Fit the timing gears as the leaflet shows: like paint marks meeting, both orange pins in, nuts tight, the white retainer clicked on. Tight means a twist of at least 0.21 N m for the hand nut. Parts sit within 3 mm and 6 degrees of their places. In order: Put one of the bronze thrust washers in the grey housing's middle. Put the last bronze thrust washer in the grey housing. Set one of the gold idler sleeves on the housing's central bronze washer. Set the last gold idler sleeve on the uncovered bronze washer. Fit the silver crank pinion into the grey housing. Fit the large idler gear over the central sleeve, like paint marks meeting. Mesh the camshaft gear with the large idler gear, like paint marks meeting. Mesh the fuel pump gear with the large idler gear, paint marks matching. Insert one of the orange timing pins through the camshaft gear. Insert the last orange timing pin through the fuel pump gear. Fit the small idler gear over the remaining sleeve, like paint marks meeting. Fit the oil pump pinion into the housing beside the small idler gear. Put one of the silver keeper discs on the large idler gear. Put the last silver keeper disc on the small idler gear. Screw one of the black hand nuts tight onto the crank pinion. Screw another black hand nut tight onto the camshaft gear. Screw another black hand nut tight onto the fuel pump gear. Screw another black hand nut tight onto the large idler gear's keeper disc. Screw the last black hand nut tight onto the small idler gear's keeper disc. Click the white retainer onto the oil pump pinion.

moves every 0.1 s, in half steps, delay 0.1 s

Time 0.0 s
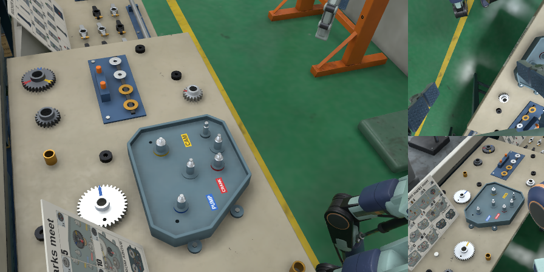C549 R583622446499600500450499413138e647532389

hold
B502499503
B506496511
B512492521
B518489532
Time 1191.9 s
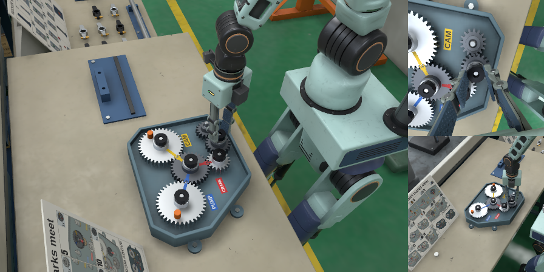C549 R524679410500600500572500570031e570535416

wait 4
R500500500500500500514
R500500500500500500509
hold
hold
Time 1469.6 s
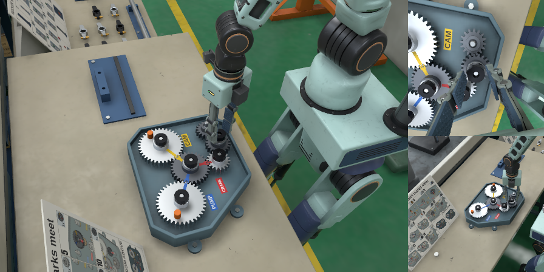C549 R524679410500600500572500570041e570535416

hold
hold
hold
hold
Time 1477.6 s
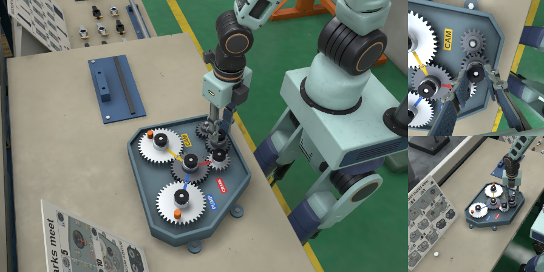C549 R524679410500600500572500570031e570535416

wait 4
R500500500500500500515
R500500500500500500509
hold
hold
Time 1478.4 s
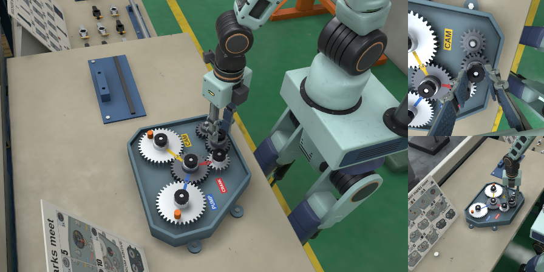C549 R524679410500600500572500570038e570535416

hold
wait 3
R500500500500500500478
hold
hold
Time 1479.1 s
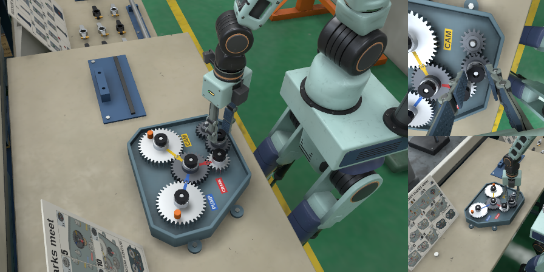C549 R524679410500600500572500570034e570535416

hold
hold
hold
hold
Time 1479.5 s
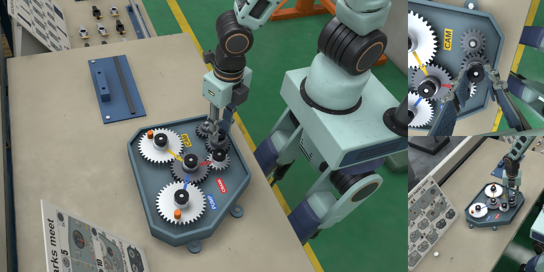C549 R524679410500600500572500570031e570535416

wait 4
R500500500500500500514
R500500500500500500509
hold
hold
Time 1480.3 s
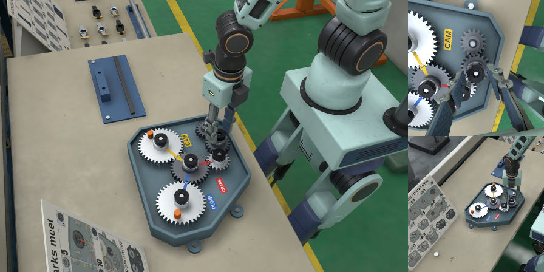C549 R524679410500600500572500570041e570535416

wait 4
R500500500500500500478
hold
hold
hold
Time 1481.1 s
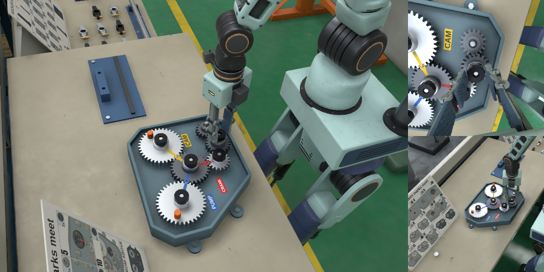C549 R524679410500600500572500570032e570535416

hold
hold
hold
hold
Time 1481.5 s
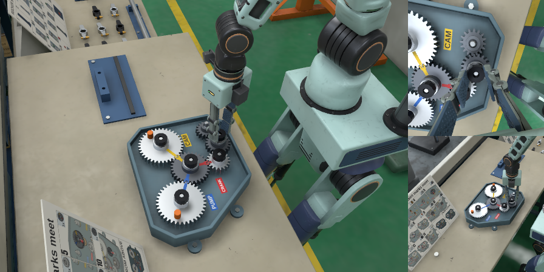C549 R524679410500600500572500570031e570535416

hold
hold
hold
R500500500500500500515
R500500500500500500509
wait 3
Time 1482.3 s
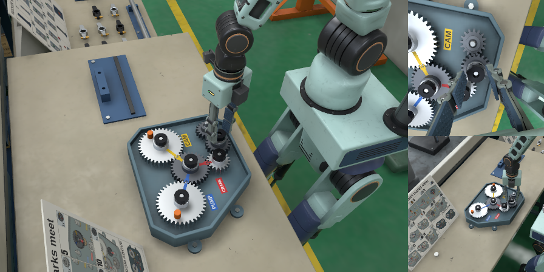C549 R524679410500600500572500570041e570535416

hold
hold
hold
R500500500500500500478
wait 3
